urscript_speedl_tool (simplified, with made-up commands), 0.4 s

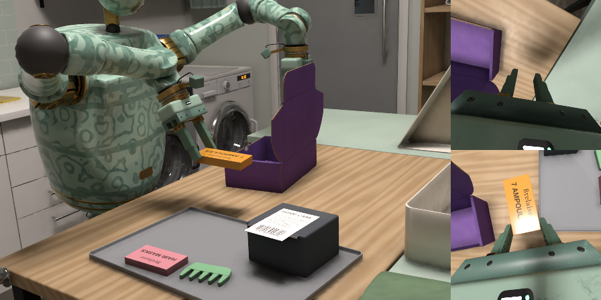R -68 326 1189, 42 88 -24, -49 -1 -87, 54. L 185 299 1581, 0 100 -1, 47 0 88, 34. Base. Camera 459, -2 26 96, 100 6 0

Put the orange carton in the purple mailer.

right: speedl(in_tool([-0.004, -0.286, -0.006, 0.00, -0.05, 0.00]), a=5)
right: rq_move(140)
left: speedl(in_tool([0.000, 0.000, 0.000, 0.00, 0.00, 0.00]), a=5)
left: rq_move(177)
set_base([0.000, 0.000, 0.000])
